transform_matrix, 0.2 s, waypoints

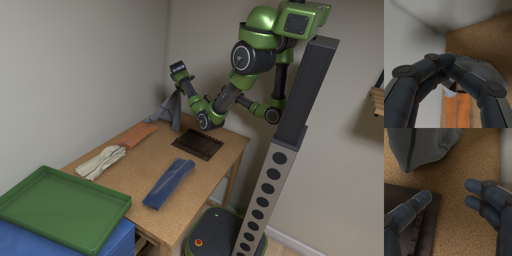R 460 -229 148, 72 0 -70, 22 -95 23, 40, tips 0 -29 146, 12 28 146, -12 28 146. L 565 -136 307, 49 -64 -59, -77 1 -64, 0, tips 0 2 144, 12 0 145, -12 -3 147. Base. Camera -156 1123 939, 37 -77 -52, -86 -50 13
right matrix: 0.661 0.217 0.718 0.460 0.316 -0.949 -0.004 -0.229 0.680 0.229 -0.696 0.148; gripper: 0.040; thumb: 0.000 -0.029 0.146; index: 0.012 0.028 0.146; middle: -0.012 0.028 0.146
left matrix: -0.416 -0.766 0.490 0.565 -0.766 0.005 -0.643 -0.136 0.490 -0.643 -0.589 0.307; gripper: 0.000; thumb: 0.000 0.002 0.144; index: 0.012 0.000 0.145; middle: -0.012 -0.003 0.147
base: 0.000 0.000 0.000

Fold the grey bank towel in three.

right matrix: 0.683 0.128 0.719 0.454 0.185 -0.983 0.000 -0.219 0.706 0.133 -0.695 0.139
left matrix: -0.441 -0.750 0.493 0.565 -0.747 0.002 -0.665 -0.154 0.497 -0.661 -0.562 0.317; thumb: 0.000 -0.018 0.132; index: 0.012 0.016 0.136; middle: -0.012 0.016 0.136
